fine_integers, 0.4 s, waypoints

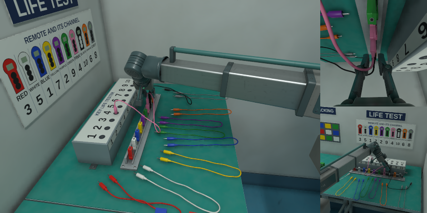R 411 765 92, 59 0 -81, -1 100 -1, 20. Base. Camera -385 571 538, 83 15 -53, 16 -99 -4
41140,76513,9160,-91,25103,-61,2046,0,0,0

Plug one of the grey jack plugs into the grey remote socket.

42319,74911,18709,2042,26595,-548,2047,-19,1,1
